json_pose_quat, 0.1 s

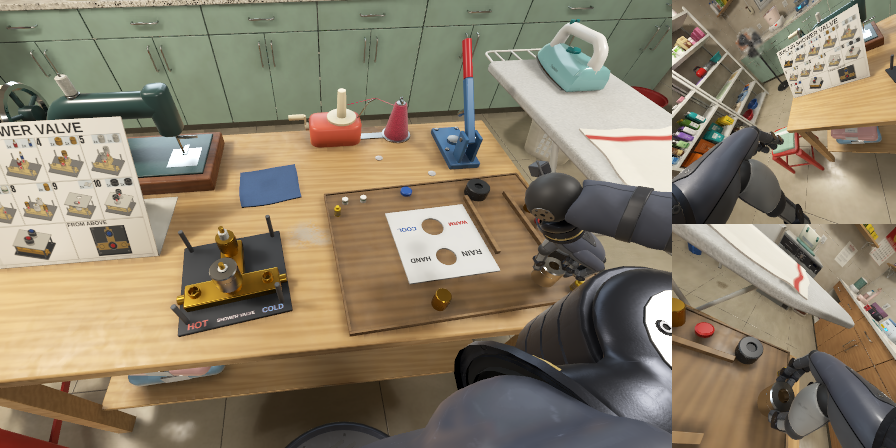R 186 -577 67, 0 0 -100, -62 -78 0, 36, tips 15 21 124, 24 71 126, 6 72 125, -10 40 59, -21 40 53. L 291 465 314, 0 0 -100, -98 -18 0, 96, tips 15 12 123, 21 -106 124, 4 -106 125, -13 -107 122, -28 -104 102. Base. Head -30 50. Camera 116 -39 594, 56 -32 -77, -50 -87 0
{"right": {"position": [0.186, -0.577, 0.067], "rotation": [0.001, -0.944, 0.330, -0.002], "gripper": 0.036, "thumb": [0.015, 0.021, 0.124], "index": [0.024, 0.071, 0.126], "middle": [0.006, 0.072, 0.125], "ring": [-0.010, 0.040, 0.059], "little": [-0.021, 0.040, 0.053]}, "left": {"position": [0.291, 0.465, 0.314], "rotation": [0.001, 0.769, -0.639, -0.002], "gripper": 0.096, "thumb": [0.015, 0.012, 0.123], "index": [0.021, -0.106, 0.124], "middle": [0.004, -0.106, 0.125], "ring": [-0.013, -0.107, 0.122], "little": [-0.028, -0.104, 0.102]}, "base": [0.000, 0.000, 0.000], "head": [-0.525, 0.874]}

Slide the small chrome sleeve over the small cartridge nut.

{"right": {"position": [0.214, -0.539, 0.085], "rotation": [0.002, -0.959, 0.283, 0.000], "gripper": 0.021, "thumb": [0.016, 0.038, 0.121], "index": [0.023, 0.061, 0.124], "middle": [0.006, 0.063, 0.122], "ring": [-0.010, 0.041, 0.057]}, "left": {"position": [0.291, 0.466, 0.314]}}
